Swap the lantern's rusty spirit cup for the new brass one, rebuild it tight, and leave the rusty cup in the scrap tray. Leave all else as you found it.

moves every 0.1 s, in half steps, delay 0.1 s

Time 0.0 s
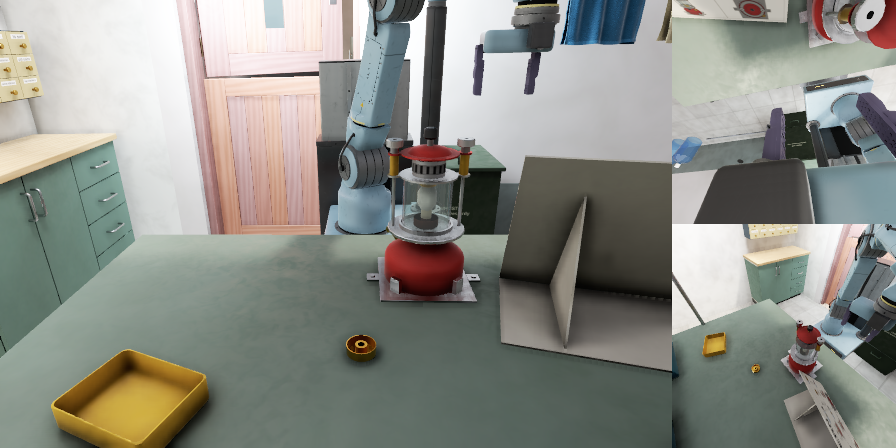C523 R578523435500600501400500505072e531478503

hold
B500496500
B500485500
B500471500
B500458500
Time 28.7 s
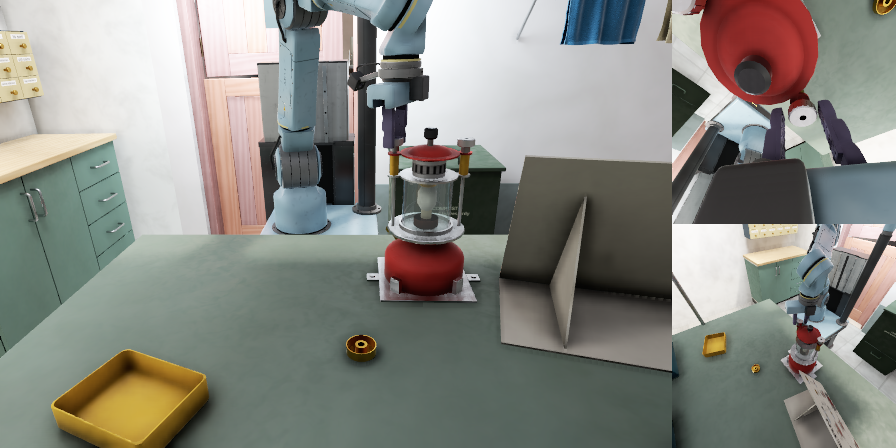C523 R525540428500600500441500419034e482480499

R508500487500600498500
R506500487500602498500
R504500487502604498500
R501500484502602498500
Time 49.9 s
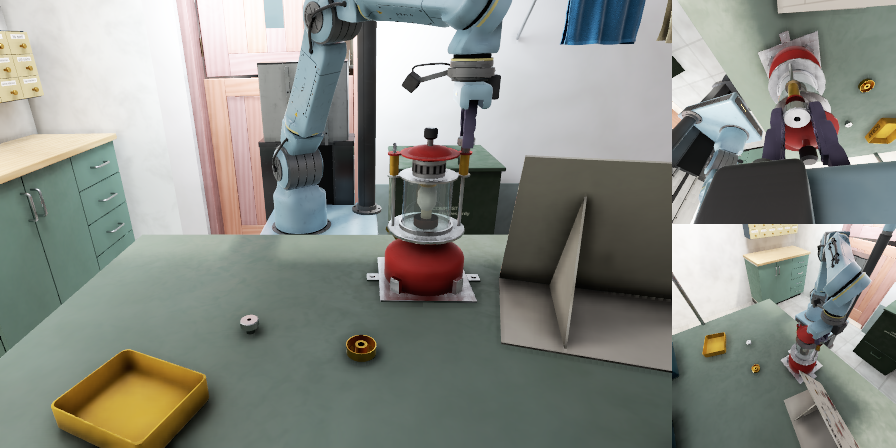C523 R551541426500600500496500400026e498487489

R490500498498396500500
R492500497500400500500
R495500495500402500500
R495500493498406500500
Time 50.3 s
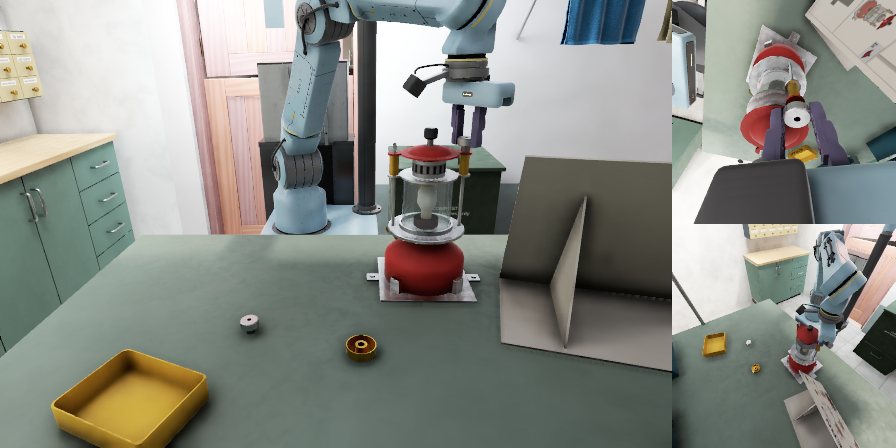C523 R549541425500600500566500425026e494487487

R497500495498422500500
R500500498500454500500
R502500500500482500500
R502500502
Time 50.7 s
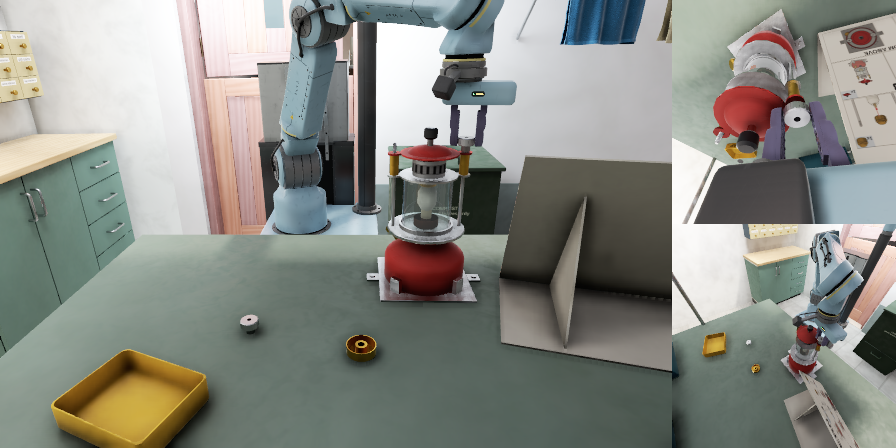C523 R548541424500600500596500472026e492488485

hold
R502500502500504500510
R501500506500530500509
R502500511500560500500
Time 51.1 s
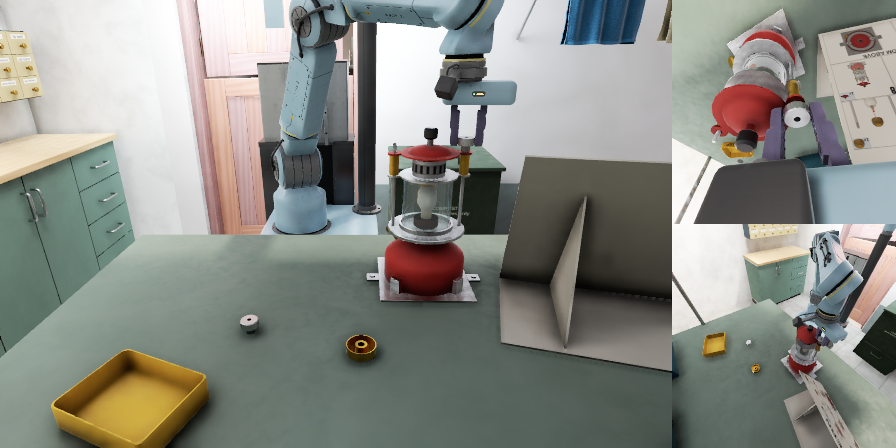C523 R548541424500600500596500473026e492488484

R504500513500580500500
R504500511500594498500e517492521
R508500510500600498500
R513500508500600498500
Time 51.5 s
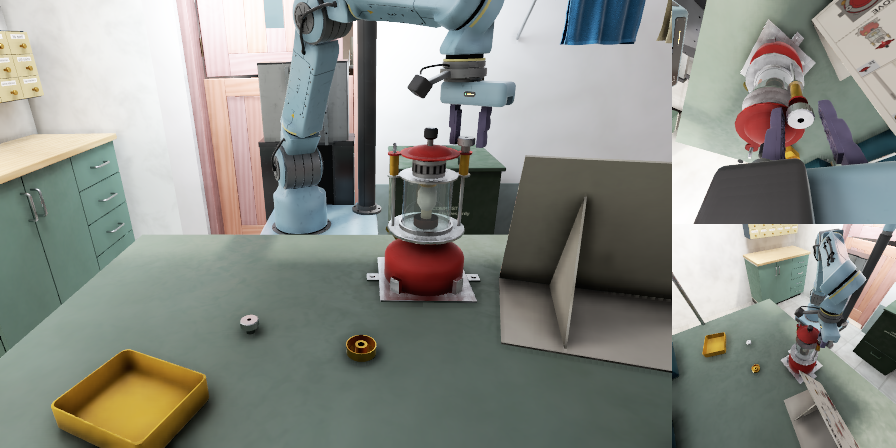C523 R549541426500600500566500425035e494487488

R513500504502600500500
R514498502502602500500
R514500499500602500500
R513502496500604500500
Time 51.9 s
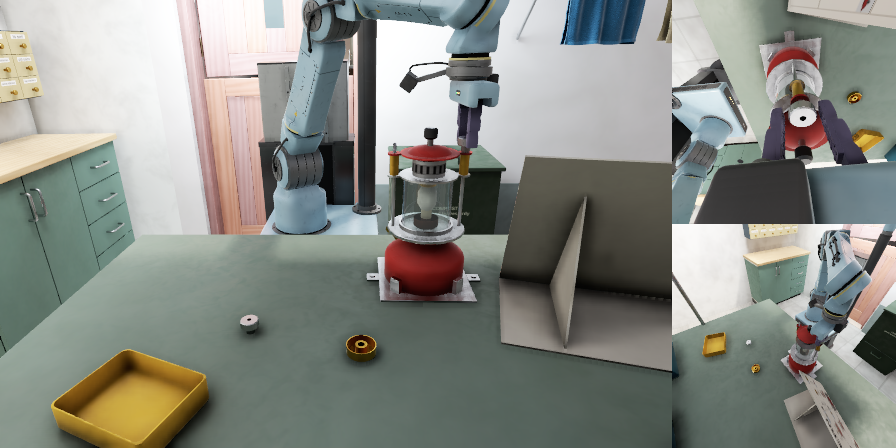C523 R552540427500600500496500400035e498487490

R514502492500604498500
R512500490500604498500
R510498488502606500500
R509500485502608500500
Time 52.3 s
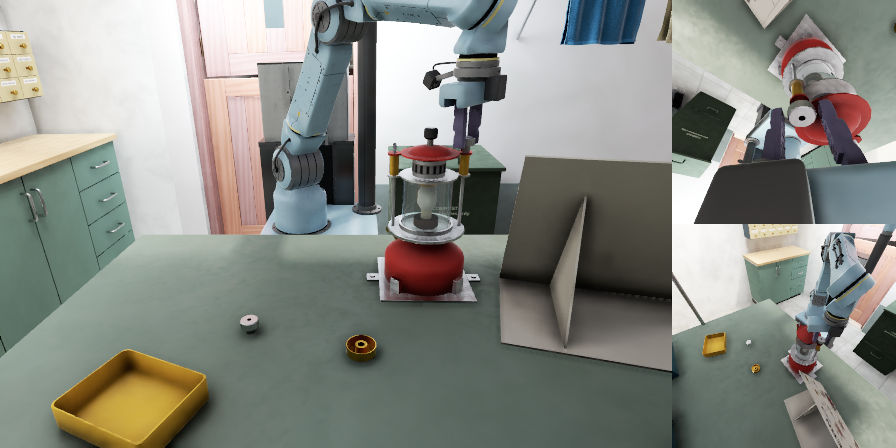C523 R554541426500600500426500433035e503488491

R505502485500608500500
R500500486500608498500
R497500483500610498500
R495500483502612498500
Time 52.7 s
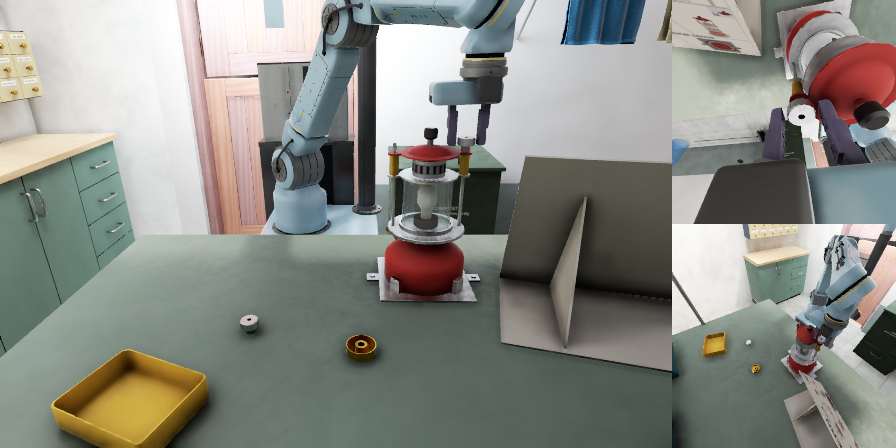C523 R556540423500600500400500509035e508490490

R492500486502610500500
R488500488502610500500
R485500491500608498500
R485500493500612498500
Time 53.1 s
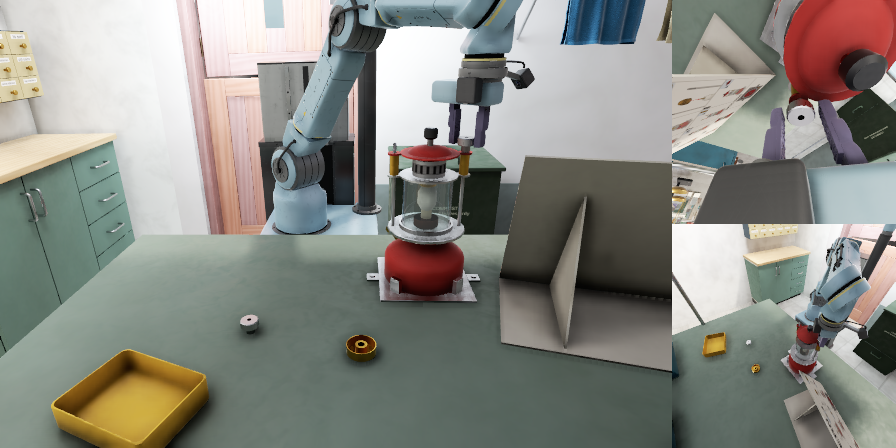C523 R554540420500600500441500580035e511492490

R486500498500610500500e518502515
R484502501502610500500e519500518
R485500505502608498500
R486500508500606498500
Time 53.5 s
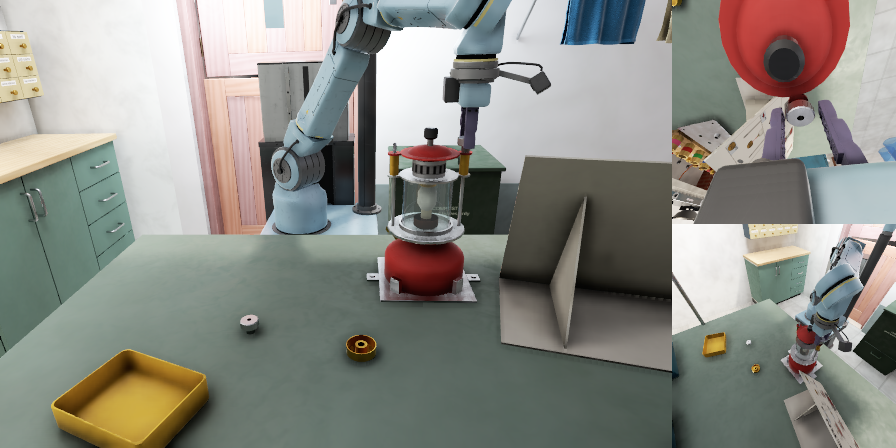C523 R551541419500600500521500598035e514492493

R492500511500596500500
R494500511502580500482
R499500504500524500500
R505500497500460500500
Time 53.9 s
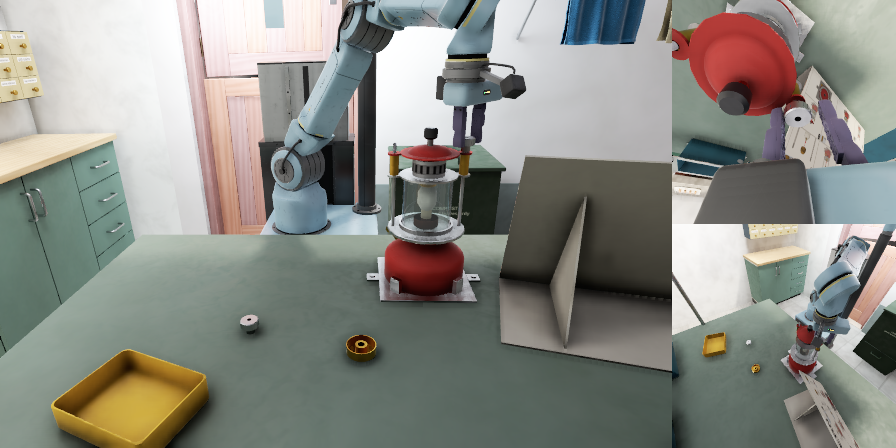C523 R549540421500600500581500559034e517491497

R509500496500418500500
R511500494498398500500
R513500496498388500500
R513500498498390502500
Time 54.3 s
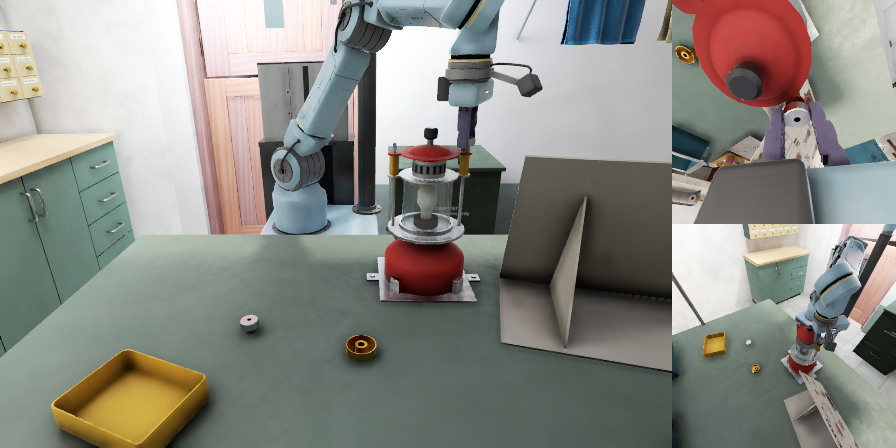C523 R550541420500600500541500591026e515491494

R514500502498390502500
R513500504498390500500
R513500506498390500500
R510500510498388500500
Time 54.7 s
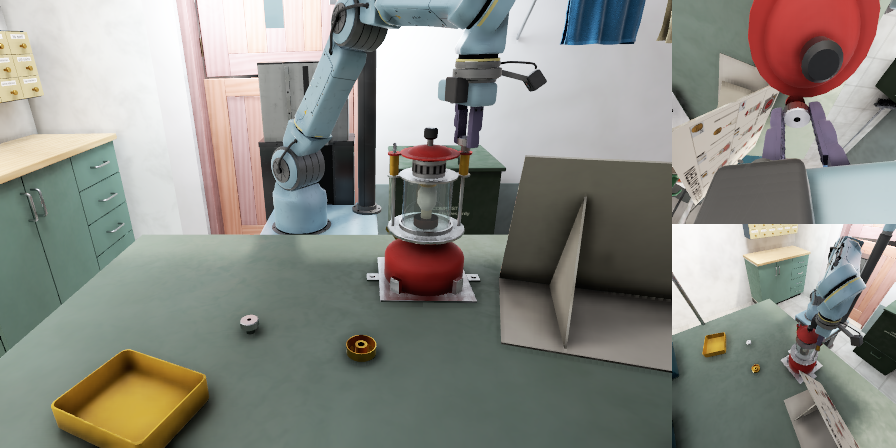C523 R553541420500600500460500592025e512491491

R510500512498388500500
R508500514498388500500
R505500515498388500500
R501500514500390500500
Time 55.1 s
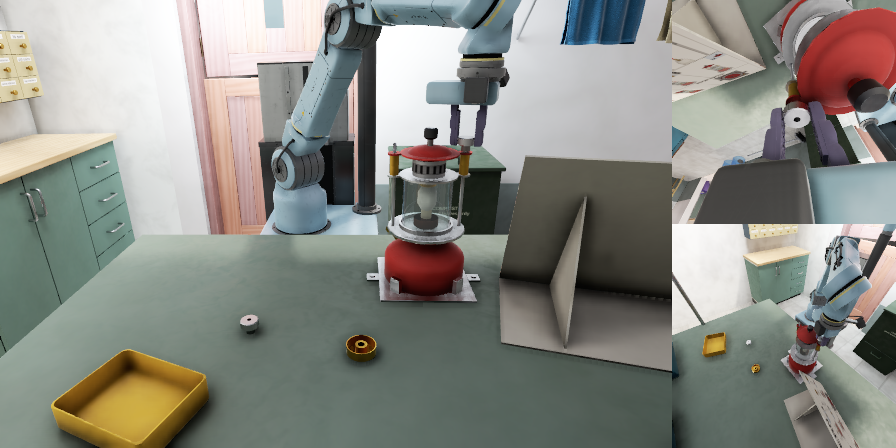C523 R554541422500600500405500531025e508490490

R500500514500394500500
R498500514500396502500
R496500513500394502500
R492500511498394502500
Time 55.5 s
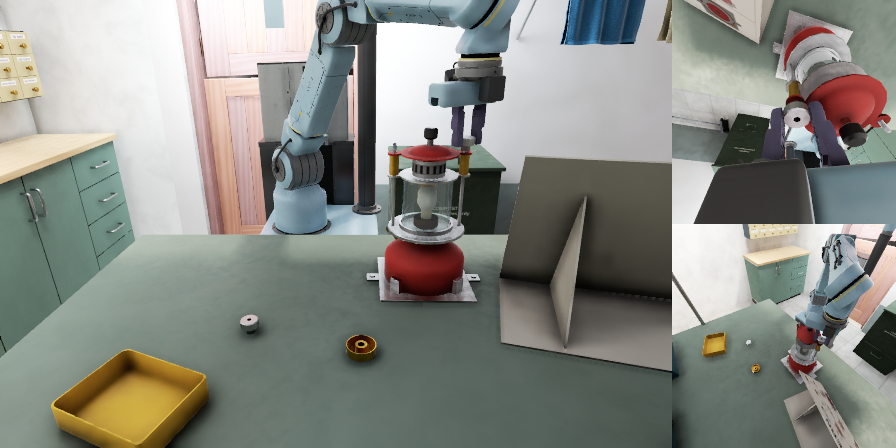C523 R554541424500600500413500451025e504489490

R492500511498396500500
R490500508500398502500
R489500506500396502500
R489500502498398502500
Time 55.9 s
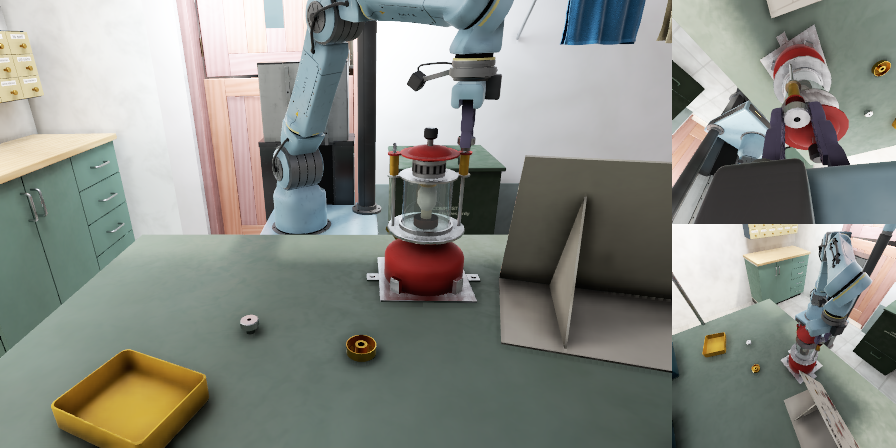C523 R552540426500600500475500403025e499487489

R490500500498400500500
R490500498500400500500
R491500496500398500500
R493500495498398500500
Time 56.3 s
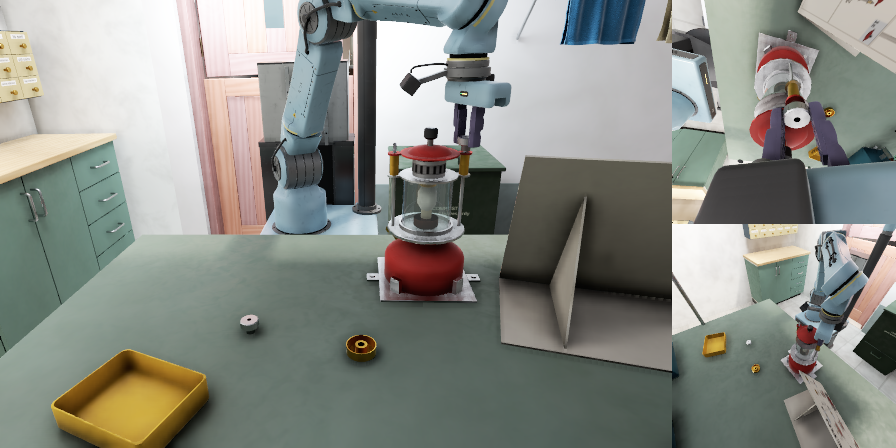C523 R550540426500600500549500413025e496487488

R495500493498406500500
R497500493500418500500
R498500498500448500500
R500500500500480500500
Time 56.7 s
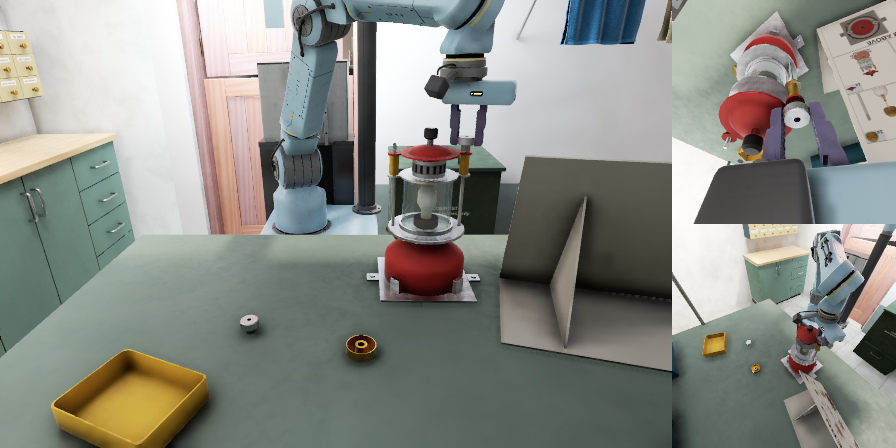C523 R548540424500600500594500465025e493488485

hold
hold
R501500506500532500510
R500500510500566500509
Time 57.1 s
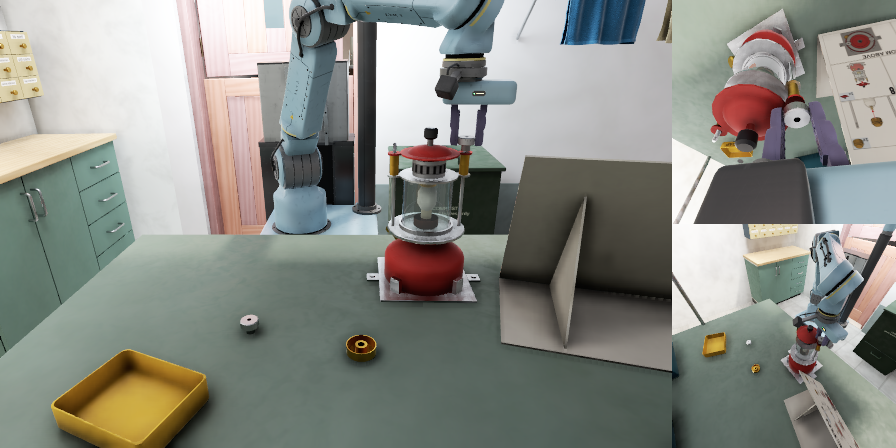C523 R548540424500600500596500474025e492488485

R504500513500586500500
R506500511502594498500
R508500512500598498500
R511500508500600500500
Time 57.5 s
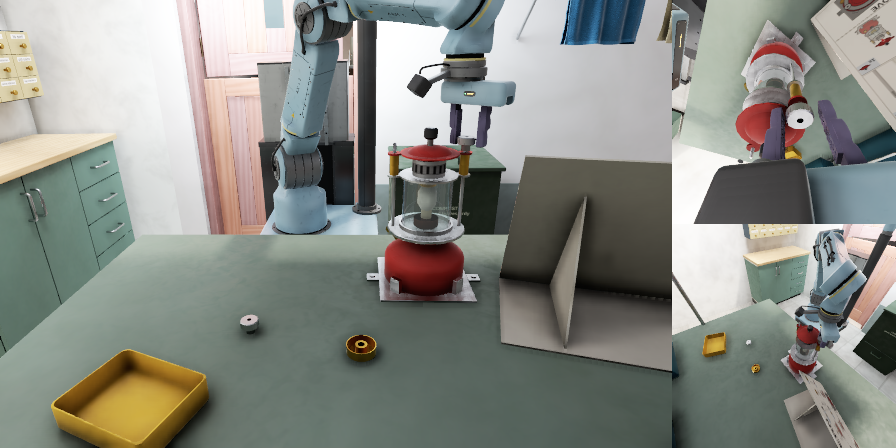C523 R549540426500600500565500424035e494487488

R513500504500600500500
R514500499500600498500
R514498499500600498500
R515500497502604500500
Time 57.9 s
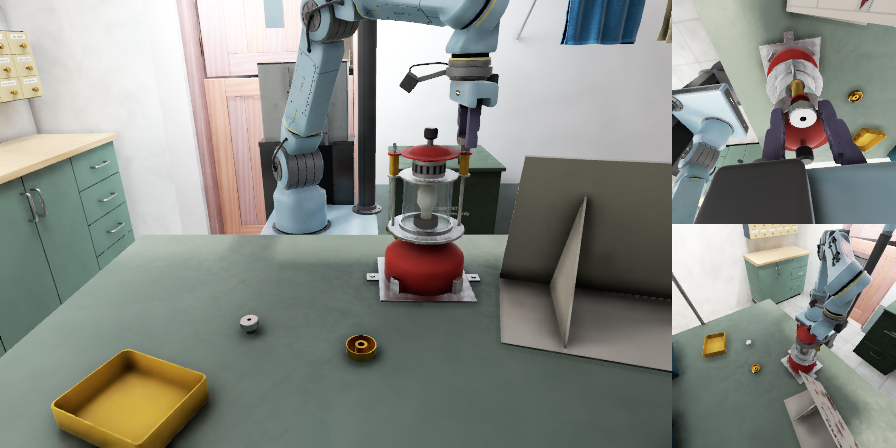C523 R552540427500600500494500400035e498487490

R514502492502606500500
R512500490500606498500e528508503
R510500488500606498500
R508500487502606500500
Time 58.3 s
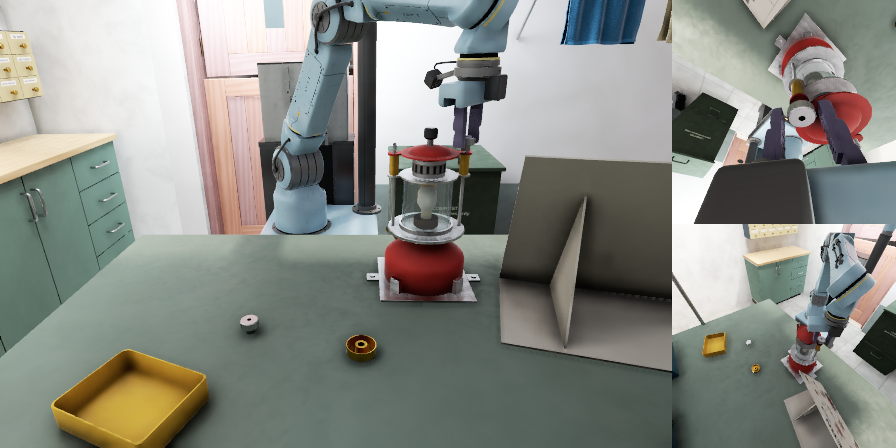C523 R555540426500600500424500435035e503488490

R503502482502610500500
R501500484500612498500
R497500483500612498500
R495500485502610500500
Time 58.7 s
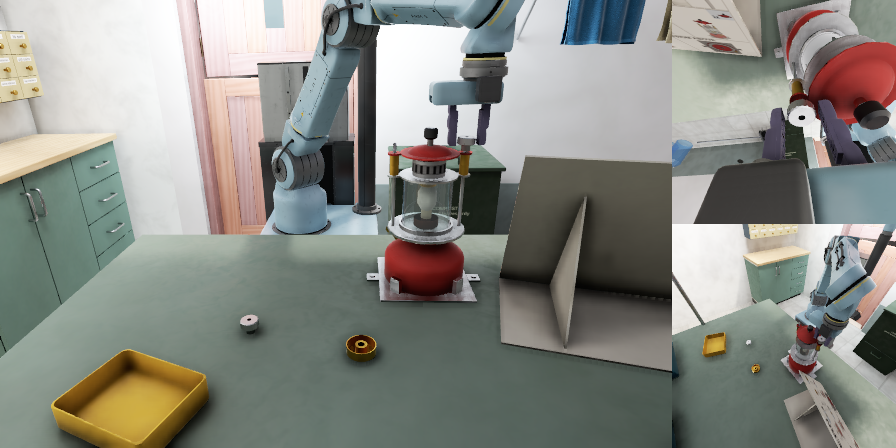C523 R556540423500600500401500511035e508490490

R490500486502610500500
R488500490500610498500
R485500491500610498500
R485500493502610500500
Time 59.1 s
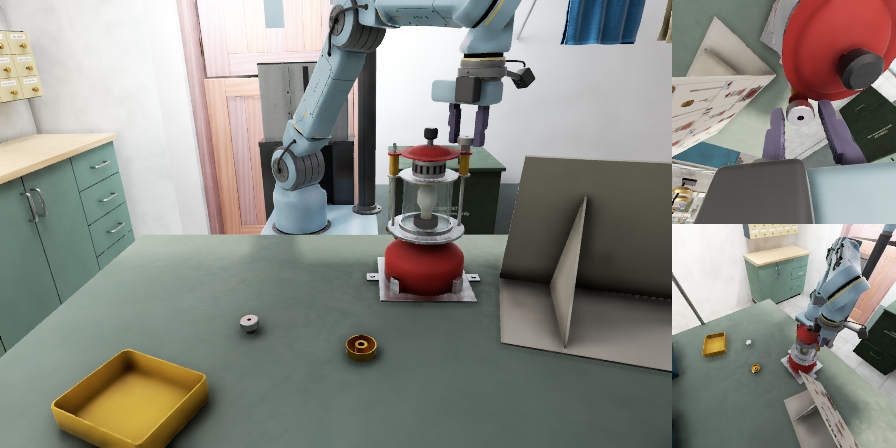C523 R554540420500600500443500582035e511492490

R484500497502610500500
R486500501500612500500
R485500505500608498500
R486502508500606498500e516498523
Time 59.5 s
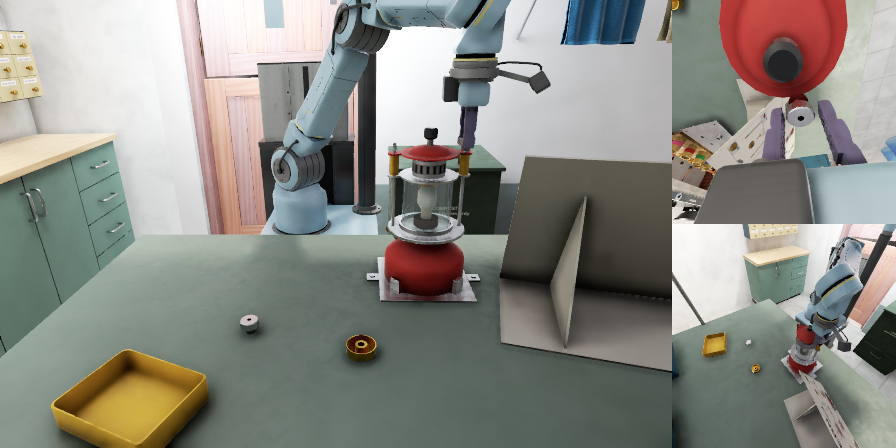C523 R551540419500600500523500597035e514492493

R490500510502594500500e518500522
R498500512502576500482
R502500502500518500500
R505500497498456500500
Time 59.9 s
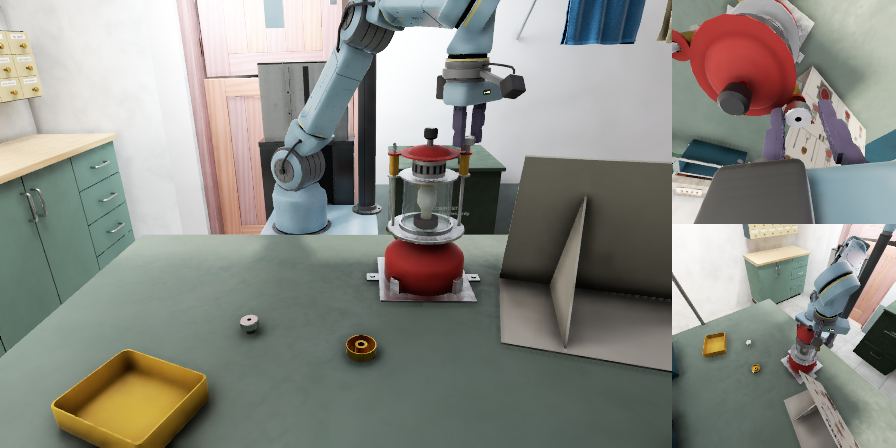C523 R549540421500600500581500559034e517491497

R507500493498416500500
R511500494498396500500
R513500496498392500500
R513500498498392502500
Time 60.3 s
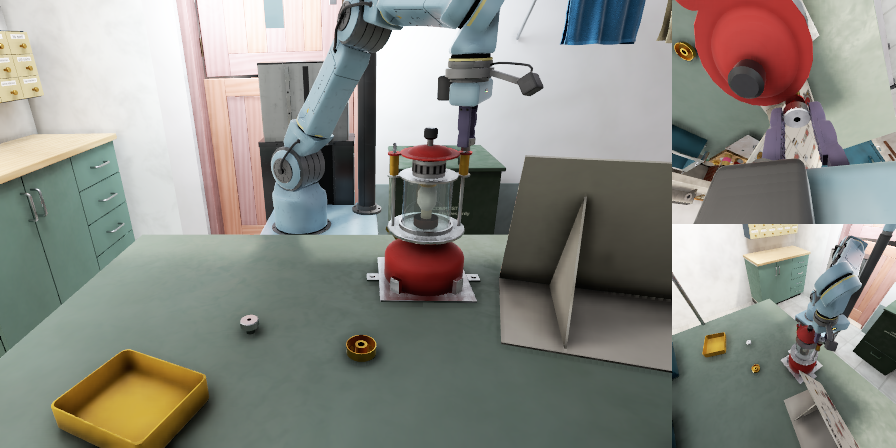C523 R550540420500600500540500592025e514491494

R514500500498390502500
R513500504498392500500
R513500506498392500500
R510500510498388500500
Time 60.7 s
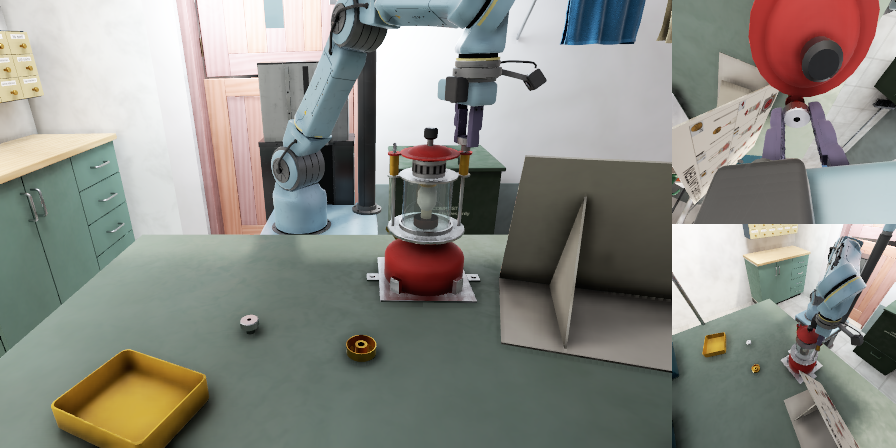C523 R553540420500600500460500592025e511491491

R510500512498390500500
R508500514498390500500
R506500513498392500500
R501500514498394500500
